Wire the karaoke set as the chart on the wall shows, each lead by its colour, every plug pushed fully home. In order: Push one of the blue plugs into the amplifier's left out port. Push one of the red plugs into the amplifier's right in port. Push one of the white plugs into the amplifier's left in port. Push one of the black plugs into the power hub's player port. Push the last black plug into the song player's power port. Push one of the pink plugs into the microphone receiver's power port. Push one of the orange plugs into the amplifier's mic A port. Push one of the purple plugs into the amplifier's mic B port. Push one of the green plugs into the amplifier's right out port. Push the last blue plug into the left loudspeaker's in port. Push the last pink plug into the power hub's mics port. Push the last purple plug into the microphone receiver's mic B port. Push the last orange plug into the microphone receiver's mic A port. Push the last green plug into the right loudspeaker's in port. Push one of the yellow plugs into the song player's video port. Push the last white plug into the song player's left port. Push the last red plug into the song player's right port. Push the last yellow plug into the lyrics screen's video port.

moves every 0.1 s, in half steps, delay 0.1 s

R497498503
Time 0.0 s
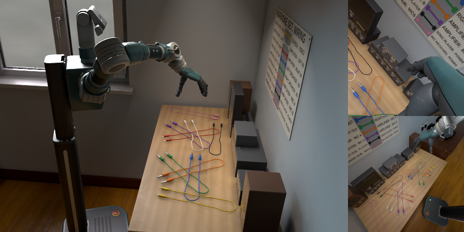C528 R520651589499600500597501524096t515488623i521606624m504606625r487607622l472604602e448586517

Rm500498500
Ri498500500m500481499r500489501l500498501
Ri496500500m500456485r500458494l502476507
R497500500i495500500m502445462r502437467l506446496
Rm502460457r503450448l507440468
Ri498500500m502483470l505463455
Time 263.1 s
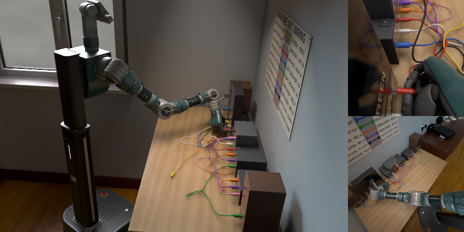C528 R580742666562578497467523409000t512536606i518556609m507545563r490543557l478542551e486702654

hold
hold
hold
R508488497
R501486499500502497500
R503486500
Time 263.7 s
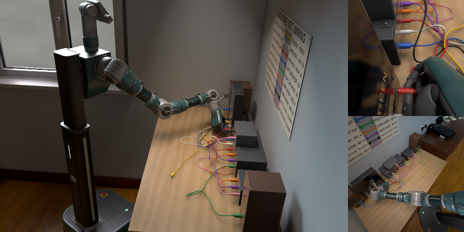C528 R581742666563577497467523408000t511537606i518556609m507545563r490543556l478542551e486703653

R508486500
R513486498
R518486498
R521486497500500494500
R524486497500500492500
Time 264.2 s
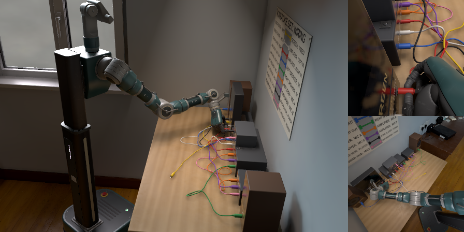C528 R581741666563578496466523409000t511537606i518556609m507545563r490543557l478542551e487702654

hold
R517486499500500494500
hold
hold
R507492498t509520487
R499498499t509514492i504484489m500500503r500499501l500499501
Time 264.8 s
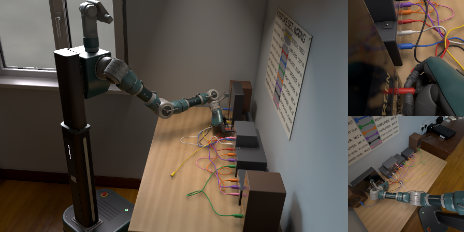C528 R582741666565576496466523409000t510537605i518556609m507545563r490543557l478542551e487702654

R496500499t507503499i501498496m500499506r500498504l500499503
R496496499t505494501i499508498m499499510r500498508l500499505
R491484498t505492502i499509499r500499505l500499504
R481472494499498499500t504491502i499509500m500500505r500500504
R468464485497478500500t502496500i500504501m500500502r500500504l500500502e475536450
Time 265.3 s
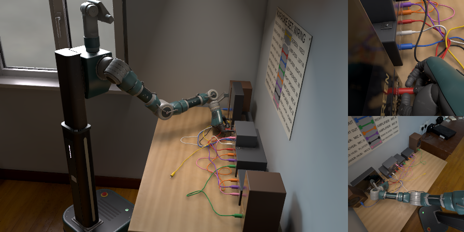C528 R581740666566575496467524409008t516530607i518564607m506543573r490541563l478540556e485704652

R459462474499456501500i500500501r500500503
R459466465497444503500t500501499i500499500l501500502
R463472464496442502500i500499500
R464476465496442502500
R466480464497442500500l500499501e463514391
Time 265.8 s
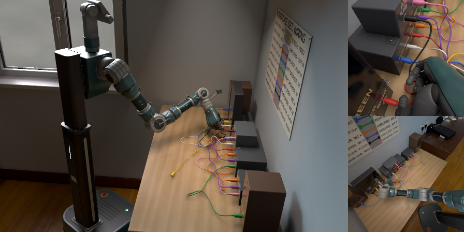C528 R572732659561577521507521402011t518528607i518566608m506543574r490541566l479540558e474716628

R465482461497442500500e464504387
R464484459497442500500e463496389
R464486459497442500500e460488392
R465486458497442500500e460478392
R465488458496442499500e461468394
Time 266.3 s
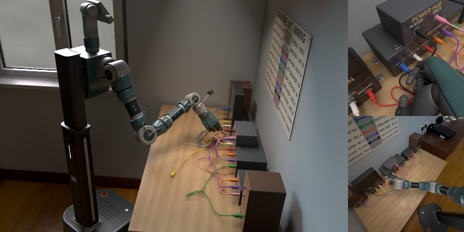C528 R562728650542578546555519419011t518529607i518566608m506543574r490541566l479539559e464714599

R464490457496444499500
R465492455496444499500
R467492456499442499500
R467492456499442499500
R467494456497442497500
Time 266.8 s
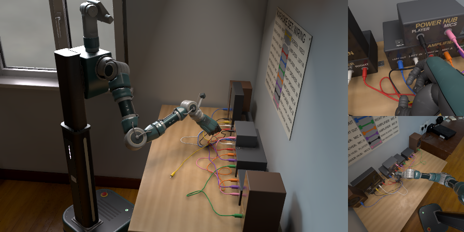C528 R553726639514579559589516456011t518529607i518566608m506543574r490541566l479539559e454702575

R467496456497442497500
R467496456497442497500
R467496456497442497500
R467498456500442497500
R468500458500442497500
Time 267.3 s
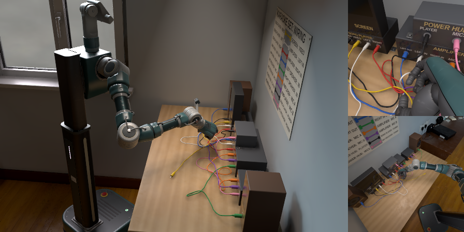C528 R543725626485581557599514506011t518529607i518566608m506543574r490541566l479539559e451689562

R468500458498442496500
R467500459498442496500
R468502458500442497500
R468502458500440497500
R468502458500440497500
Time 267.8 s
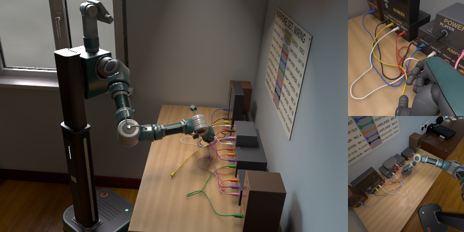C528 R535725614462582543583511554011t518529607i518566608m506543574r490541566l479539559e455685561

R468502461500442497500
R468504461500442497500
R470506459500442497500
R470506459501442496500
R470506459501442496500
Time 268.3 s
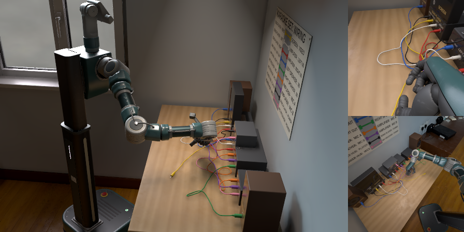C528 R526727602448583519545508589011t518529607i518566608m506543574r490541566l479539559e463681562

R468508461500442497500
R468508461500442497500e536472502
R468508461501442499500
R468510461501442499500
R470510462501442499500e527468500
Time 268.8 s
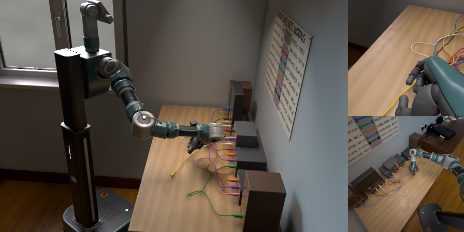C528 R518729590447585492494505600011t518529607i518566608m506543574r490541566l479539559e470675562

R470512462503442500500e527458497
R471512463503442500500e521464497
R470514465503442500500e514478499
R471516466504442498500e508484500
R473518467503442500500
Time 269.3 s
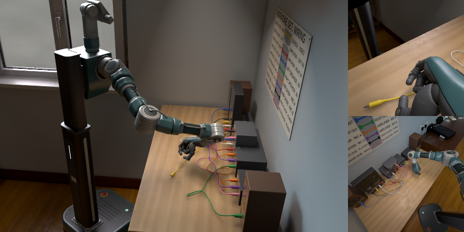C528 R511733579458585469445503583011t518529607i518566608m506543574r490541566l479539559e473667561

R474518469503442500500
R476520473503442500500
R477526474501446501500
R482532478501462501500
R486532485501478501500
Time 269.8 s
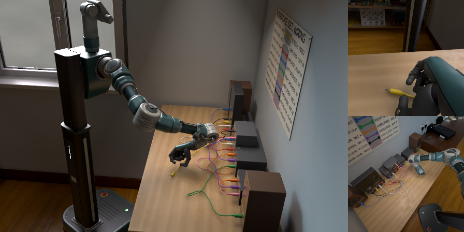C528 R506739570477586455411500546011t518529607i518566608m506543574r490541566l479539559e472665560

R493522493
hold
hold
hold
hold
R489512503500502500500
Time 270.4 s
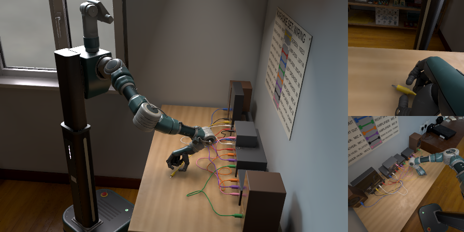C528 R505743568479587454409500541011t518529607i518566608m506543574r490541566l479539559e473665560

R482524505500504500500
R483528504
R493524502e506504505
R497522503e512504508
R499518501
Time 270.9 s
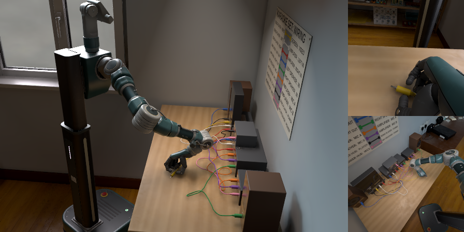C528 R503749569478587455409500542011t518529607i518566608m506543574r490541566l479539559e473667561

R499510501
R499502501500502497500
Rt499500500
hold
R500502500500500500500t499503500i499497500
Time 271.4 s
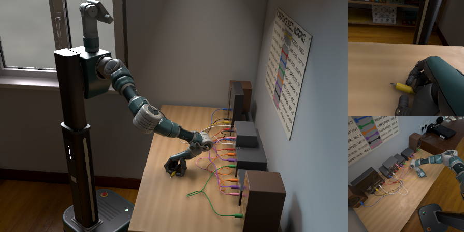C528 R503750569479587455410500543011t518529606i518565608m506543574r490541566l479539559e473668561

Rt500505500i500495500
R499500501
Ri501495500
Ri500495500
Rt499501500
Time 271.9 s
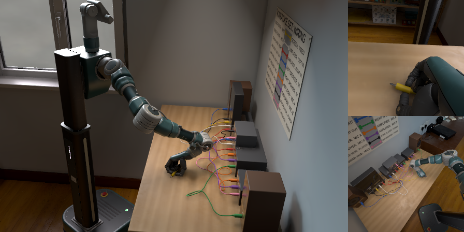C528 R503750569479587455410500543003t518533606i518560607m506543574r490541566l479539559e473668561

Rt499502500i500496500
Rt500502499i501497499r500500499
Rt501510494i502490494m500500498r500500497l500501498
R497498500t502517489i504484489m500500497l501500497
R499488501t502514492i503487492m500500497r500500497l501501497
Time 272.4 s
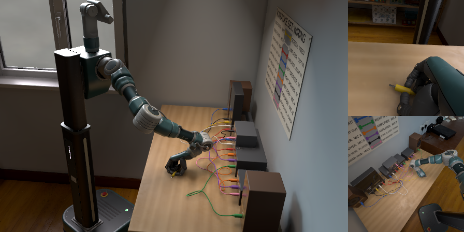C528 R503750569479587455410500543000t518535605i519557607m506543573r490541564l478539558e473668561

R500474506500502500500t501509496i502491495m500500497r500500497l501501498
R505450518499518499500t500506497i501493496m500500497r500500497l501501498
R512430532499536499500m500500497r500500497l500500498
R515432540499548499500t501507496i502492495m500500497r500500497l500500498
R516444544497554497500t501510495i502490494m500500497l500500498
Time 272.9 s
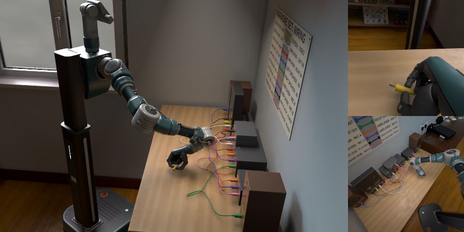C528 R505739573472587459418501558000t518535605i519557607m506543568r490541560l479540554e470667559

R521454548497558497500t501512494i502488493m500500497r500501497l500501498e496508502
R522458550497558497500t502514492i503487491m500500497l500501498e499506501
R523464553497558497500t502516491i502485490m500501498
R521468554497558497500t503518489i501483488r499501499l500501499
R523470555496558499500t503516491i503485490m500501499
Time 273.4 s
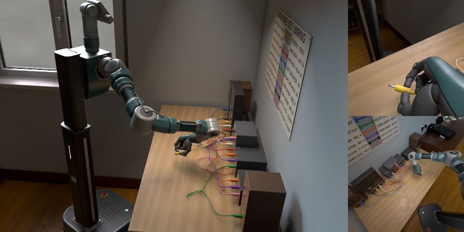C528 R510728587457587475458506590000t518536605i519557607m506544563r490541557l479541551e467670559

R524470557496556499500t502513492i503486491m500501499r499501499
R526472558496556499500t501509495i502490494r500501499l500500499
R526476558496558499500t501507496i502492495e486510498
R524478560496558499500
R524478560497558500500t501509495i502490494e483526504
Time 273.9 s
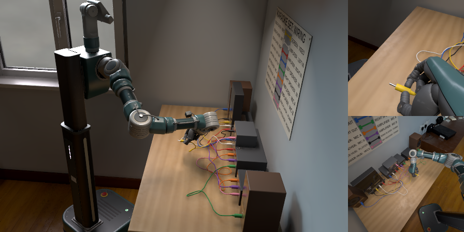C528 R517721602450586495508510599000t518536605i519557607m506545562r490543556l478542550e464674558

R526480561497558500500i501491494e482540511
R527482562496558502500t501506497i501493496e485534511
R527482562496556502500t501508496i502491495e488518505
R526484561496556502500t501510494i502489493l500500501
R526484561496558502500t501513493i502487492
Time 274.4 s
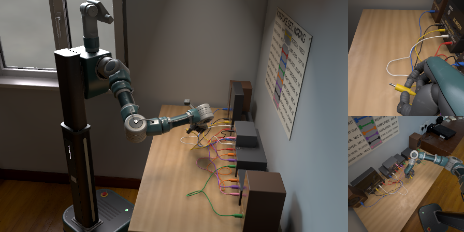C528 R524716619452586517556514582000t519535605i519557607m506545562r490543556l478542550e460680560

R527486562497558503500t501515492i501485490
R527488562497558503500t502517490i500484488
R529488564497558503500t502518489i501483487
R527488565497558503500t503520488i503481487
R527490565499558504500
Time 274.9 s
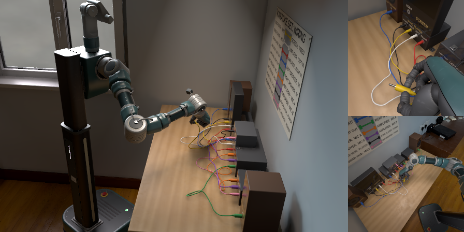C528 R532713636464586536588519543000t518536605i519556607m506545562r490543556l478542551e462680561

R529492564499558504500
R529494564499558504500
R529494564500558503500e558482522
R529494564502558504500
R529494564502558504500
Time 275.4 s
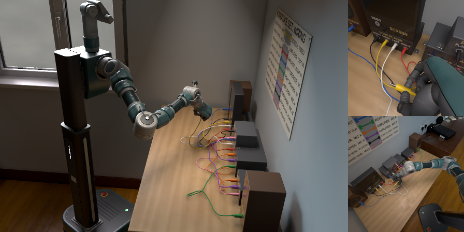C528 R540712653484586549597522494000t518536606i519556608m506545562r490543556l478542551e476676567

R530496562502556504500
R525498552502548504500
R522498541502540504500
R519500536503536503500
R519500533501538501500e541502550
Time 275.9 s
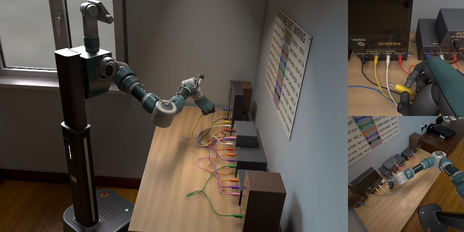C528 R549711667503585553585526454000t518536606i519556608m506545562r490543556l478542551e494666578

R519502533501538501500t502517491i504483488l501500500e524556562
R519502539503536503500t502513494i503486491m500500499r500501499l500500499e515580576
R521504546503540503500t501508496i502490494
R528504552503550503500
R533508556503556503500t501510495i502489493l501500500
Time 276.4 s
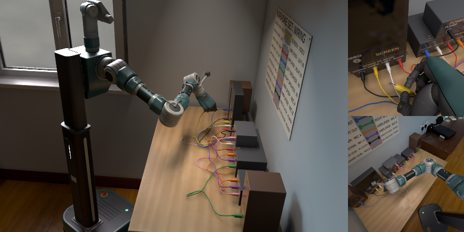C528 R555712677520584550562529427000t518536606i519556608m506545562r490544555l477542550e499683600

R533510556503556503500t502512494i503487492m500500501r500500501
R534512552504556501500t502514493i503486491l501500501
R535516548504558501500t502513493
R538522545504558501500t501508496i502490494r500500499
R542528543504556501500t501511495i502488493r500500499e504490612
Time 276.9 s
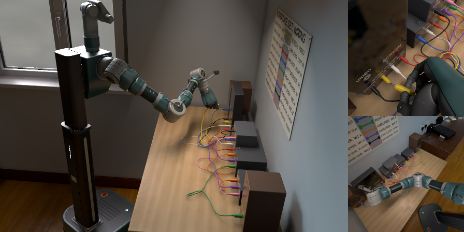C528 R566716691541584537517532407000t519536606i519556608m506545562r490544556l478542551e501690632

R540532533503544500500t502513493i503487491
R536534519501524499500t502515492i503484489
R524526506501508499500t502518490i501483487
R510512498t503519488i504482486
Rt503520488i505481486
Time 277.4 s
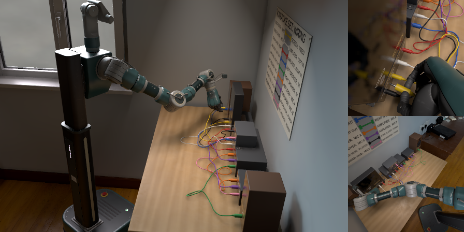C528 R576724697549583526492534406000t518536606i519556608m506545562r490544555l478542551e502687646

R497498500t502516491i503484489
Rt502511494i503488492m500500499l500501499
R503500500t501509496i502490494l500500499
R508504497
R511502497
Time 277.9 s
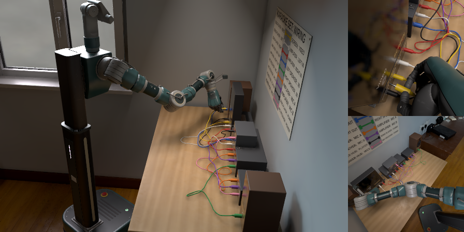C528 R577724697549583526493534406000t519535606i519556608m506545562r490544555l478542550e502687647

R507500498
R504496498
R504496498
R506494497
R504492496
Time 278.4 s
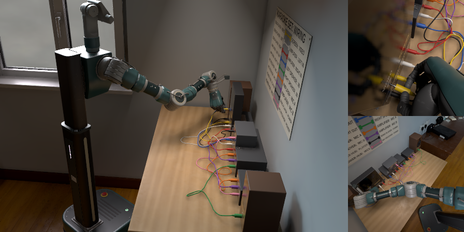C528 R579724696549583526493534406000t518535606i519556608m506545562r490543555l478542550e502686648

R503492497
Rt502511495i503488492m500500501r499500501l501500501
Rt502513493i503486490
Rt502515492i503485489
Rt502518490i504483487
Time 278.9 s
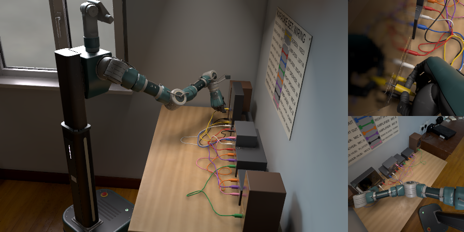C528 R580724696549583526493534406000t518536606i519556608m506545562r489543556l478542551e502685648

Rt503520488i505481485
R504494498
R510492498500502497500i505481485
R514490499501502493500
R514492499501502490500
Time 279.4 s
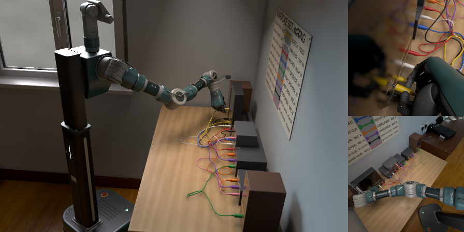C528 R581723696550583526492534406000t518536606i518556608m506545562r489543556l478542551e503685648

R520492499499504489500
R523492499499504489500
R520492499500502492500t503519488i504480486
hold
hold
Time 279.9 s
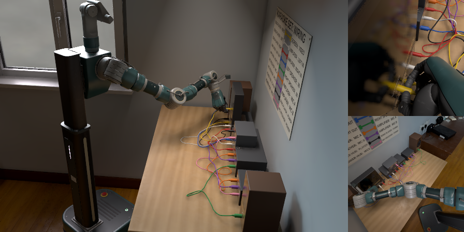C528 R583723696556579524492534406000t516537605i518558608m506545562r489543556l478542551e502684649

hold
hold
Re496502510
Re487512521
Re480516528
Re479516532
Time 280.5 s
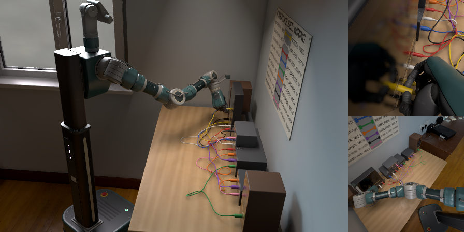C528 R583723696556579524492534406000t515537605i518558609m506545562r489543556l478542551e500687652

Re478514534
Re478512537
Re478508537
Re479506538
R507496501t504513492i503484490e479504535
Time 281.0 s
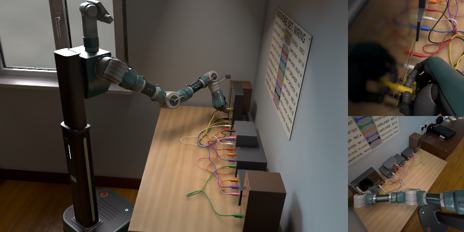C528 R584723696556579525492534406000t515537605i519558609m506545562r489543556l478542551e493692660

R501498501t501504498i501495498e486504522
R496498502t500499500i500501500
R494498500t500498500
R493498502t500497501i500502500
R485488502i500502500
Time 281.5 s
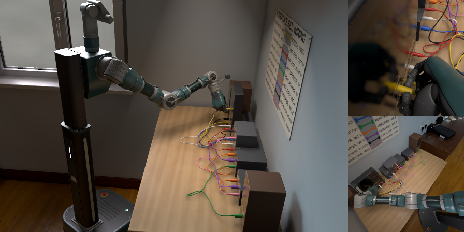C528 R583723696556579525493535406002t515535605i518559609m506545562r489543556l478542551e491694663

R468472503t500494502i499507500m500499502r500499502l500499501
R437452505t501494500i499508498m500499507r500498503l500498504
R408440506500498500500t502495500m500498507r500498506l501497504e459538504
R390444509500492500500i500501499m500499507l501499505e452546500
R384456509499484499500i500499500m500500505r500500504e445548499
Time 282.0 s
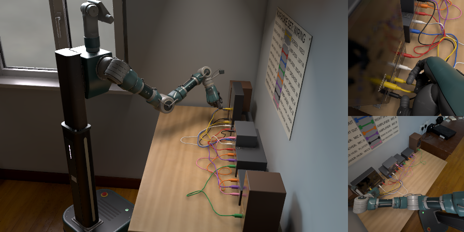C528 R569713697556579526494535406012t516528606i518568607m506543569r490541561l478539555e483702662

R384468509499470499500l500500503e423552508
R384476509499460501500t500499500m500500502r500500502e405552519
R390484506499452501500m500500501l500500502e410548505
R404488505499450499500m500500501r500500502e430540488
R436494502499458499500r500499501l501500501
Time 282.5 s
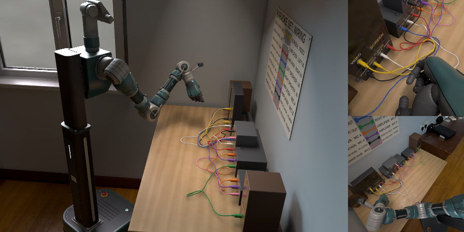C528 R539706700545579542525535410013t517527606i518567607m506543574r490541564l478539559e462715662

R466498502500472500500
R487500502500486500500r500499501
hold
hold
hold
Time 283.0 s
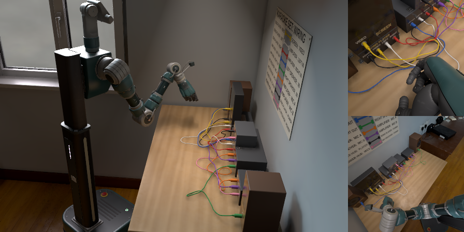C528 R533705700537579550541534415013t517527606i518567607m506543574r490540566l479539560e459717660

hold
hold
hold
hold
hold
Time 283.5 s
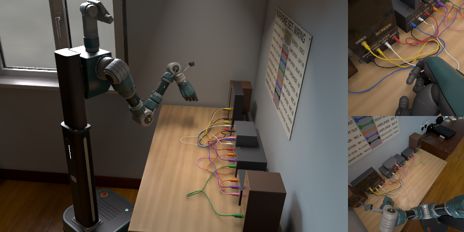C528 R533705700537579549541534415013t517527606i518567607m506543574r490540566l479539560e459717660

hold
hold
hold
hold
hold
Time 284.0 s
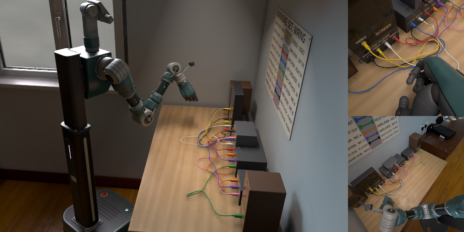C528 R533705700537579549541534415013t517527606i518567607m506543574r490540566l479539560e459717660

done
